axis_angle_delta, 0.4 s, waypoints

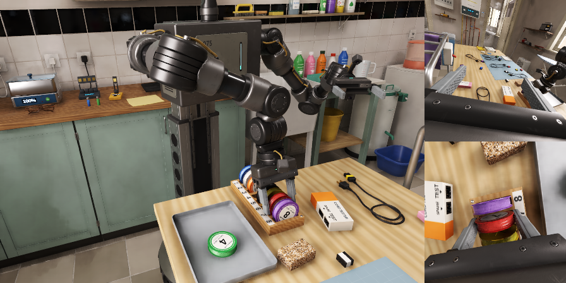R 548 -112 45, 27 2 -96, -21 -98 -7, 69. L 504 265 271, 81 -58 -7, -58 -81 2, 110. Base. Camera 984 -585 509, -78 48 -40, 54 84 -3

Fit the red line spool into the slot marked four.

right position: 0.0 0.0 3.0; rotation: 0.83 -0.51 0.21 0.3; gripper: 5.9
left position: 0.0 0.0 0.0
base: 0.0 0.0 0.0
